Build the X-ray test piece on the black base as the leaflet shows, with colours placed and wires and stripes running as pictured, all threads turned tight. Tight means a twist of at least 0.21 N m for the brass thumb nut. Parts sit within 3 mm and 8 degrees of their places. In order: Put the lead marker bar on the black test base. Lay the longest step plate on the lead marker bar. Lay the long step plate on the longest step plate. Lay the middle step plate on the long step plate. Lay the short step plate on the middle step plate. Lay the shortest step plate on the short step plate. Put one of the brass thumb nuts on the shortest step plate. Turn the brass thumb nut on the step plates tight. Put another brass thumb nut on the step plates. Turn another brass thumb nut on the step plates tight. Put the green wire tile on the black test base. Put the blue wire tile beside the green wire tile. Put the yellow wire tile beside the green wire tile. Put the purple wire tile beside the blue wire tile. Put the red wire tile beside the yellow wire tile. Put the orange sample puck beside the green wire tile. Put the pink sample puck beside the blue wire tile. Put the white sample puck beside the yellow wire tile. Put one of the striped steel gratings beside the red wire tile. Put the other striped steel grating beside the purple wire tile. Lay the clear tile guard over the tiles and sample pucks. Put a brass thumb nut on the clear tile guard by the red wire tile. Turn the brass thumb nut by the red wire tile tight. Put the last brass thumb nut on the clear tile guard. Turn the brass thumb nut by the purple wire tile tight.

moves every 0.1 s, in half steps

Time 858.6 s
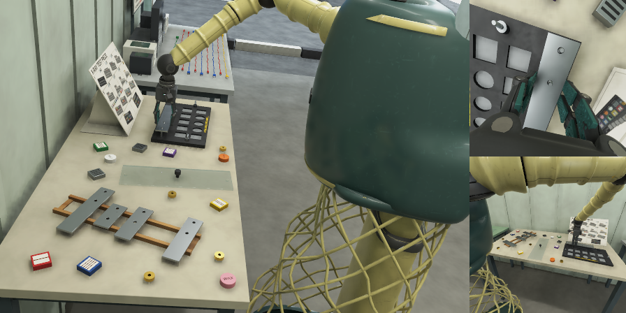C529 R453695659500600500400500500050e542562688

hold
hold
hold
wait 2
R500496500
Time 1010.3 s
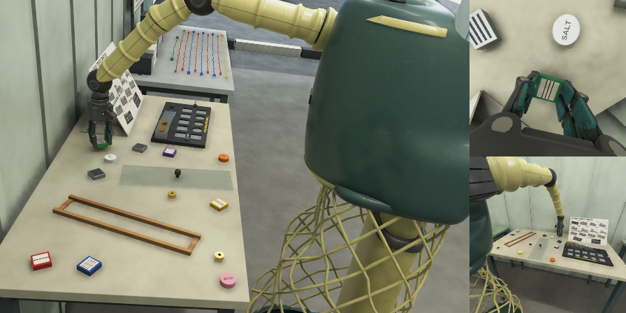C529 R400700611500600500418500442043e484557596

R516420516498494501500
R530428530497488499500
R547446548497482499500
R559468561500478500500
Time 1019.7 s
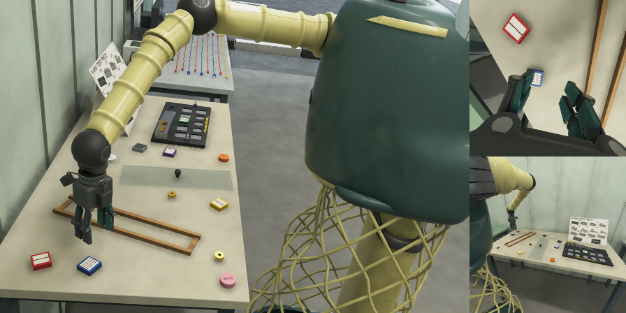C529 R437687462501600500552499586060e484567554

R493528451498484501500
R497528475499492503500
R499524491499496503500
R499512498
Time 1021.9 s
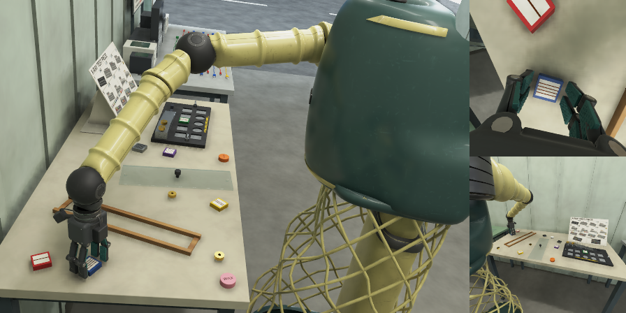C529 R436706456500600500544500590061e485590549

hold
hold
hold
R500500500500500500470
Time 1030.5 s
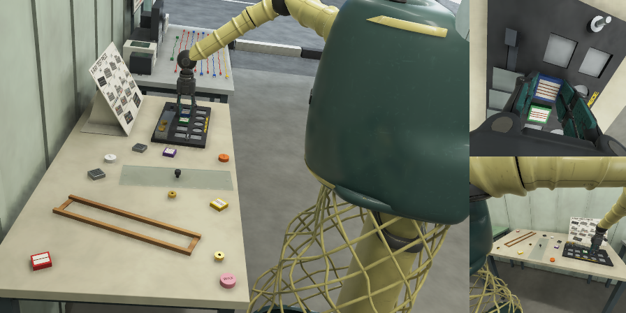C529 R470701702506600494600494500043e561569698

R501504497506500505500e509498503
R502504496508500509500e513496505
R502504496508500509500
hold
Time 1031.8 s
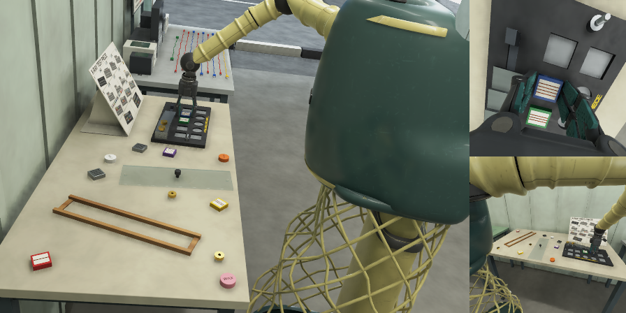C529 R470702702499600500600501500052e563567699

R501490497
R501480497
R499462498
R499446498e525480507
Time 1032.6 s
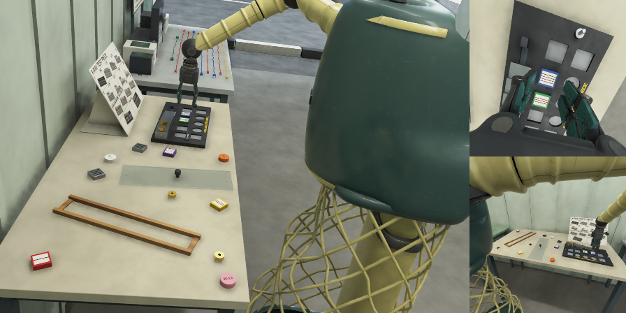C529 R470687702499600500600501500052e570561701

Re503496501
R500496500
hold
hold
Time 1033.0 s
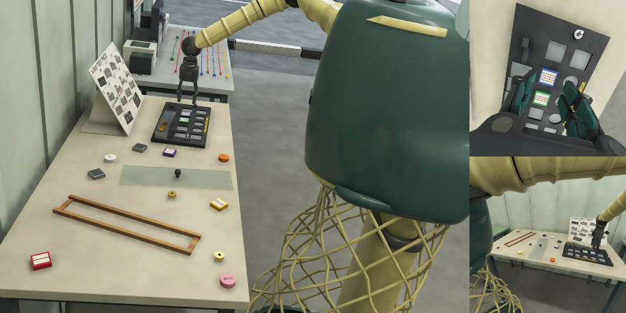C529 R470685702499600500600501500052e571560701

B500500499
B500500489
B500500473
R506500501 B500500456
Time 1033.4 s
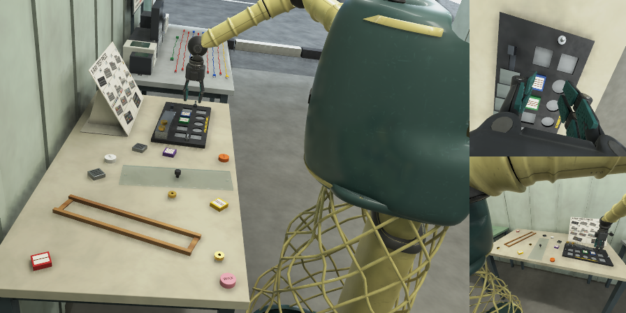C529 R480685709500600501600500495052e578560703

R508498502 B500500445
R506498501 B500500441
R502498499 B500500445
R498498497 B500500456
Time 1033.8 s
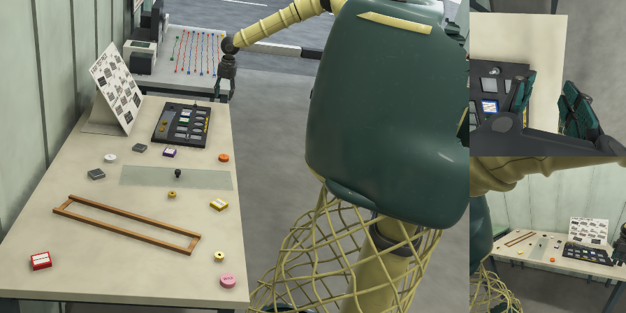C529 R515685730499600500598501478052e609560707

B500500474
R493496493
R489496491
hold
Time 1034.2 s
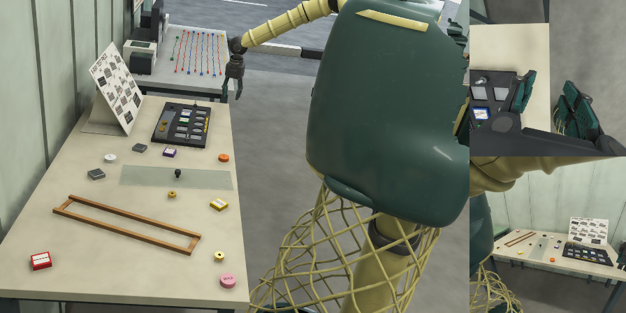C529 R520685733499600500597501475052e617559707

hold
hold
hold
hold
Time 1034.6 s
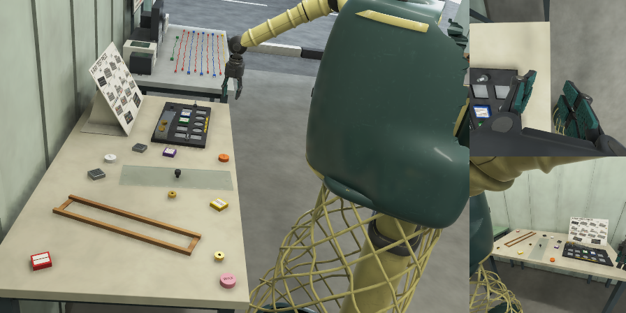C529 R520684732500600501597501476052e617559707

hold
hold
hold
R504504492500498500500
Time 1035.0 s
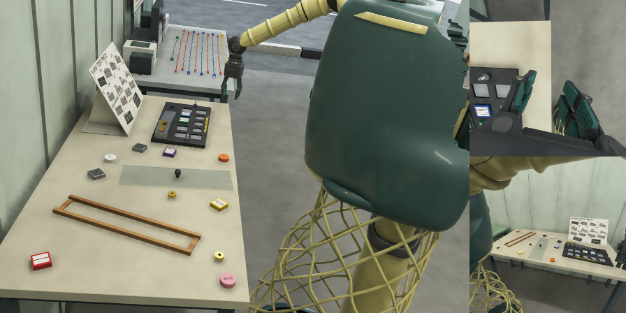C529 R519684732500600501597501476052e617560707

R502504474500496500500
R497500446500490500500
R495496421500486500500
R495498401500484500500e502492499
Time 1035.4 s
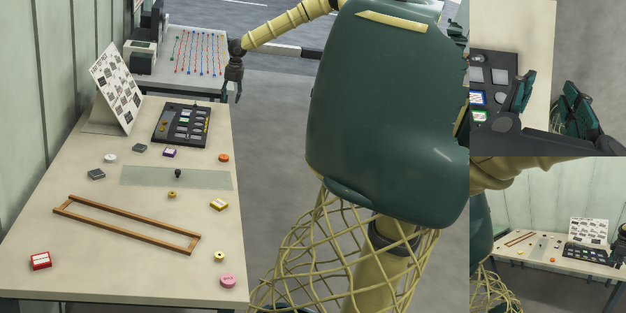C529 R520685720499600500599501483052e617557707

R496500389500484500500e500498500
R495500387500482500500e494494499
R495500390500482500500e486492497
R496502391499482498500e482496498
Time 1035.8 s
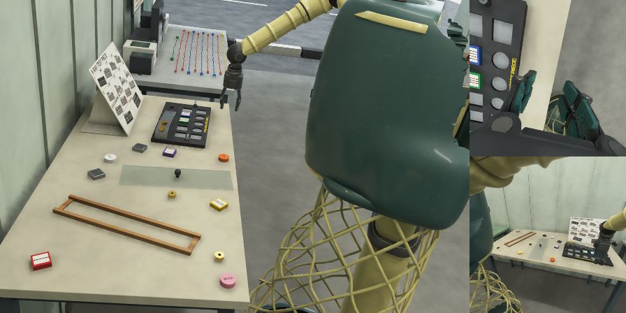C529 R519686695499600501600501497052e615555706

R499504392499482498500
R499506396497482499500
R500506398497482499503e461492493
R498502395498482501500e461494493
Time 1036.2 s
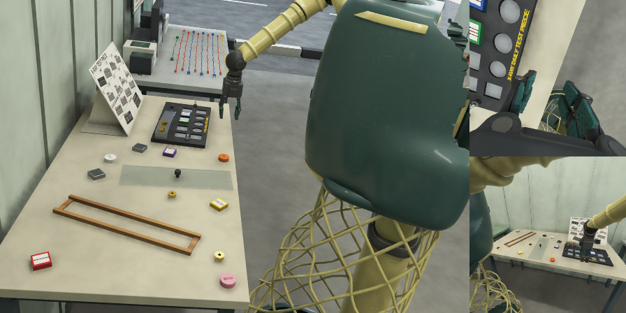C529 R519687673500600501599500510055e607553705

R496500389500482500500e453494491
R496500389500480500500e440492487
R496502391497480499500e437494485
R497502393497482499500e435496484
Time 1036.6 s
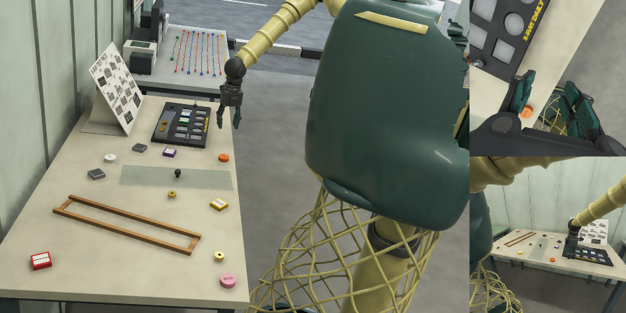C529 R518687652499600501597500523055e595551702

R500504393500482500500e430500480
R499502392500482500500e425502476
R497500390499482498500e420504472
R496502391497482499500e417504467
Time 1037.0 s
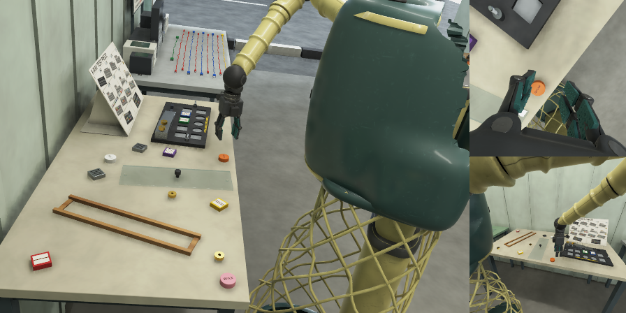C529 R518688626500600501593500538055e578552697

R494502392498482501500e417508464
R497502393500482500500e414512460
R497502393500482500503e415514457
R499502392497482499500e414514450
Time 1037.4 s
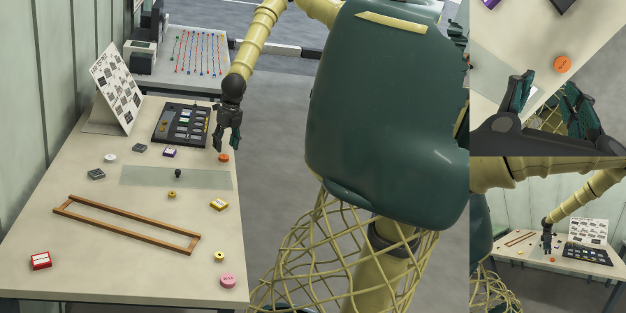C529 R517688602500600501587500550058e559554688

R497502393498482501500e413512443
R497502393498482501500e414518438
R499504392500482500500e414520435
R499502392500482500500e416522427
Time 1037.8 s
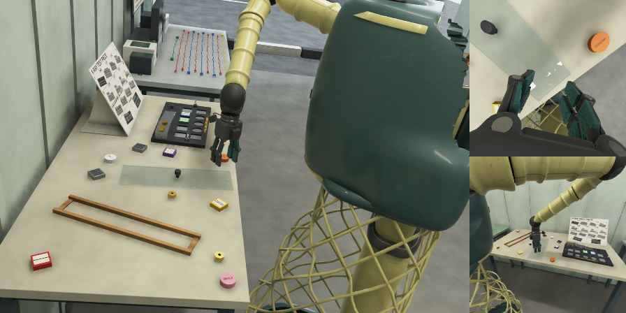C529 R517689579500600501579500561058e540557674

R497502393500482500500e420520426
R497502393497482499500e425520418
R497502393497482499500e429520418
R496502396498482501500e434522414
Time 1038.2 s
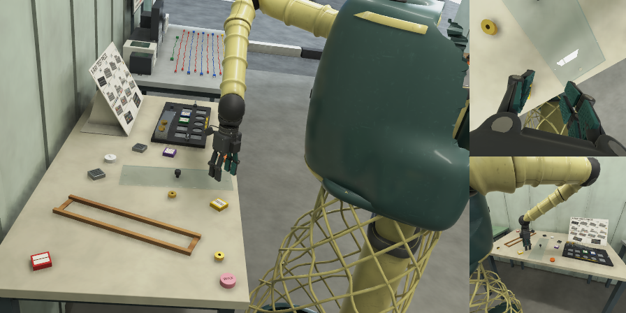C529 R516689556500600500570500571058e523561656

R498504402500482500500e441524417
R499508421500486500500
R498512441498490501500
R499514467
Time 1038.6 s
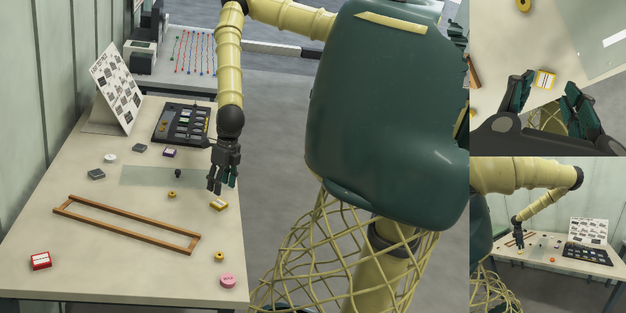C529 R516692540500600500563500578058e512566640

R500512486
R499506496500498500500
hold
R500500500
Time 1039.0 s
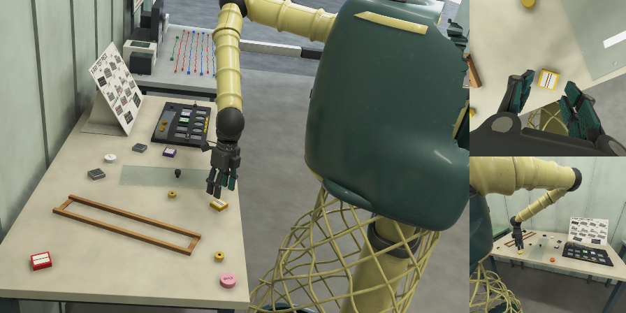C529 R516693539500600500562500578058e511567638

hold
hold
hold
hold
R500502500
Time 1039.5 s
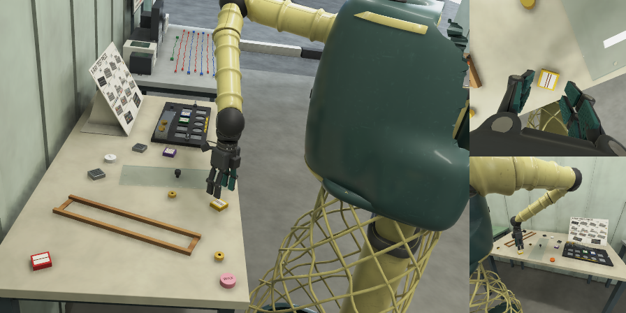C529 R516693539500600500562500578058e511567638

hold
hold
hold
R501516502e501516504
R504534502e499534503
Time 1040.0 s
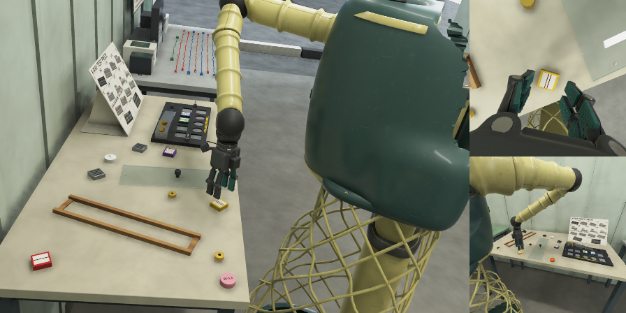C529 R516694539500600500562500578058e511568638

R504546502
R501546502
R501538497
R502528499
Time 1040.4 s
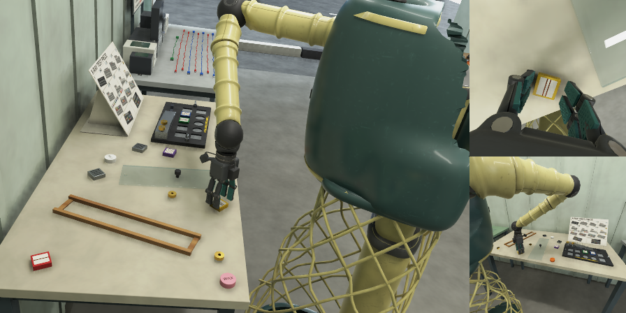C529 R516704540500600500562500578058e510576637

R500514500e503518508
R500504500e504512509
Re501504502
hold
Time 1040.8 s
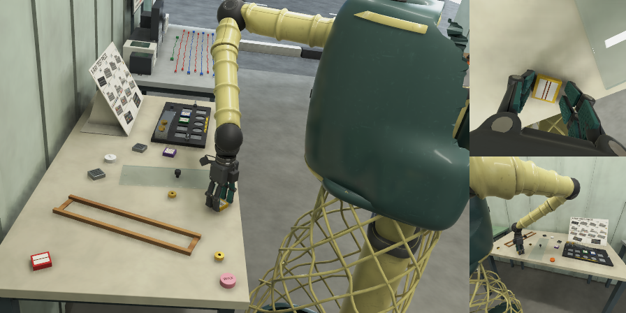C529 R516706540500600500562500578058e510578637

hold
R500500500499500498473
hold
hold
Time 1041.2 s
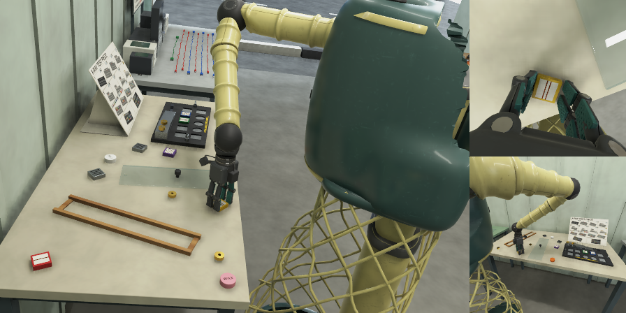C529 R516706540500600500562500578043e510578638

hold
hold
hold
R500486500
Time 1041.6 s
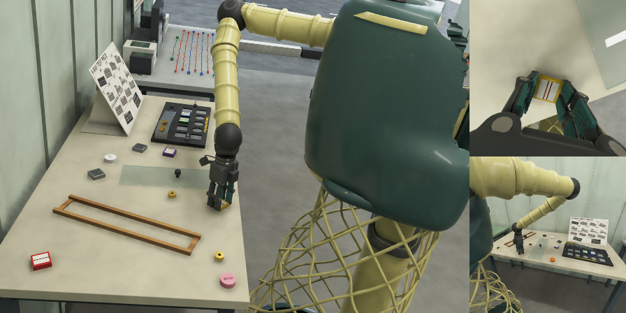C529 R516706540500600500562500578043e510578638

R500470500499502503500
R497450507500504500500
R494436516500510500500e516450528
R486434536500520500500e530452547
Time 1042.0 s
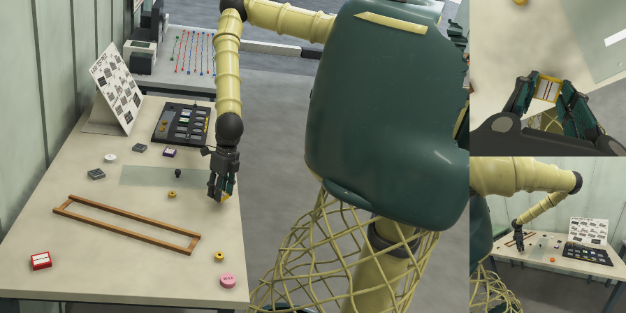C529 R516696541499600500565501576043e512570641

R481444557500532500500e542458565
R474466579497542499500e558472584
R468484595498550501500e567486590
R465494601498556501500e572494591
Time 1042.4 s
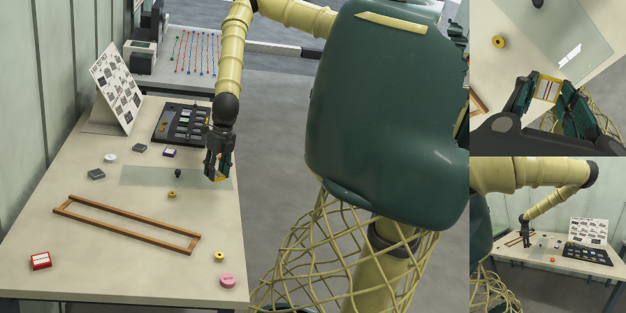C529 R510688557499600499585502553043e524564658

R465498601498556501500e571498580
R465500601498556501500e571502572
R465502601500556500500e571506568
R464500603498556501500e573504564
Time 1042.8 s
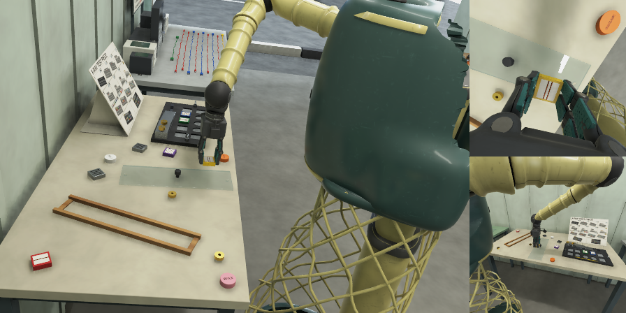C529 R502687579498600498599503513043e540564675

R464502603497556499500e572504560
R464498603497556499500e569502552
R464498603498556501500e565504545
R465500601498556501500e562504540
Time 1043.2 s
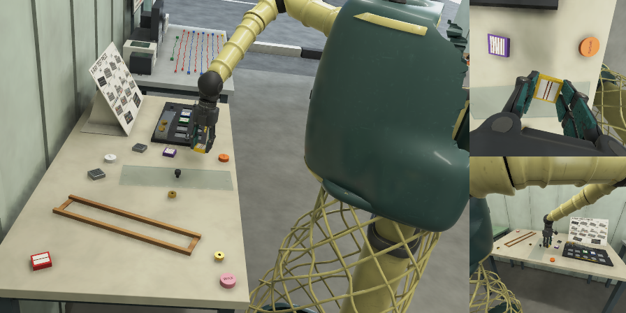C529 R494688602496600496596502471043e555565687

R465500601497556499500e554504533
R465502601497556499500e552508530
R464500603497556499500e547506526
R465500601497556499500e542506522
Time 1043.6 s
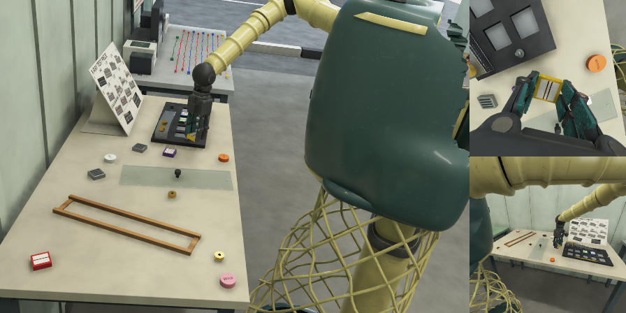C529 R487688624496600495575500434043e567566694

R462498601497556499500e537508518
R464500600497556499500e533512516
R465500601497556499500e525512512
R466500599497554499500e521508510
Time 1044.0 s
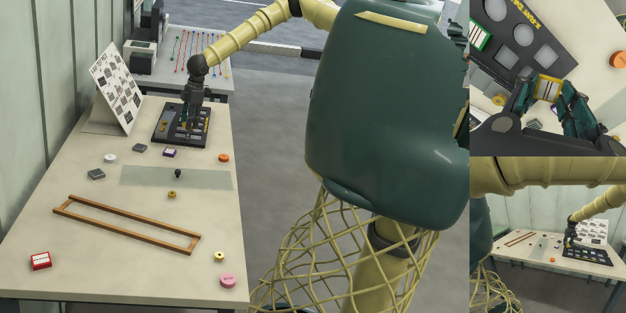C529 R478688647494600494541497409043e574568697

R468502595496552498500e517510508
R470506584497546499500e504512502
R475514566499538498500e497514499
R483524543500526500500
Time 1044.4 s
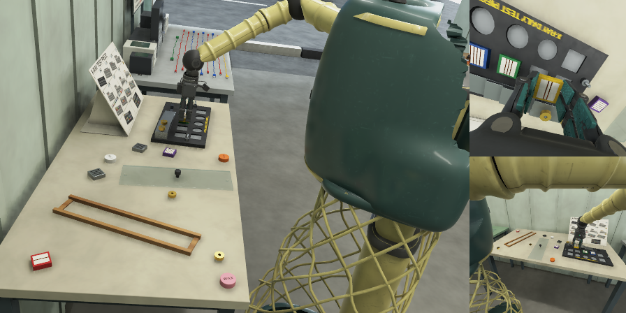C529 R472690665494600493507494400043e575571698

R489530527500514500500
R496530512500506500500
R499520503
hold
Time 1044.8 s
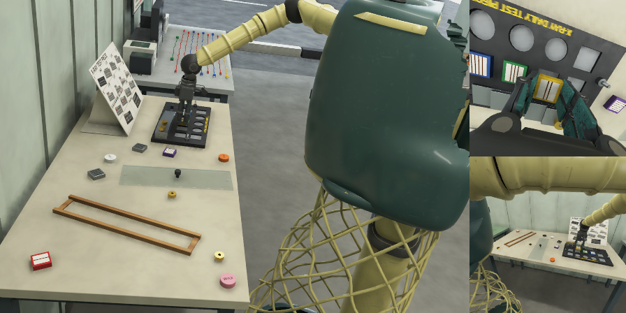C529 R471695669494600493500493400043e574574697

R501502497501500502500
hold
hold
hold
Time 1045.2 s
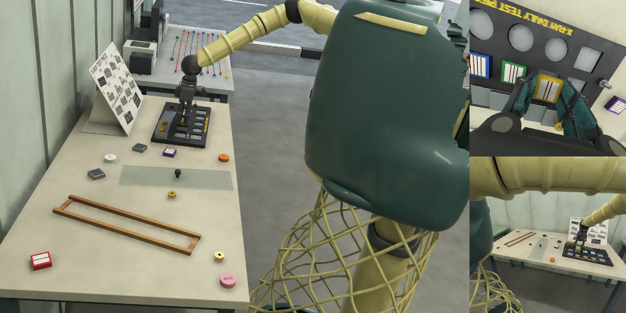C529 R471696668493600494500494400043e574574697

R500506500
R500514500
R500520500
R500518500
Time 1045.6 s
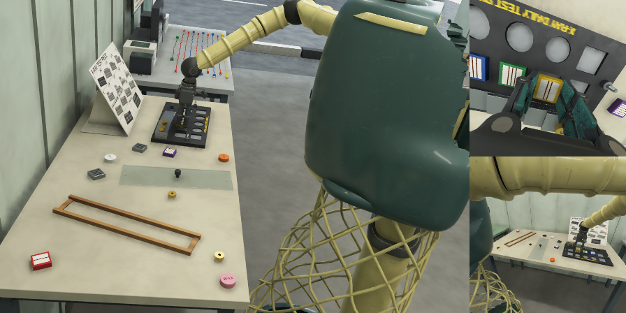C529 R471699669493600493500493400043e573576697

R501514497e499512498
R501508497e500510500
R501504502
R504502502
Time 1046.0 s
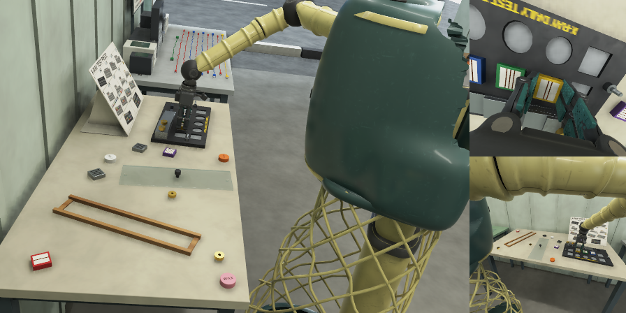C529 R471701669493600494500494400043e573577697

R503502501503502498500
R500504500507502495500
R498506497510500493500
R498504497509500492500
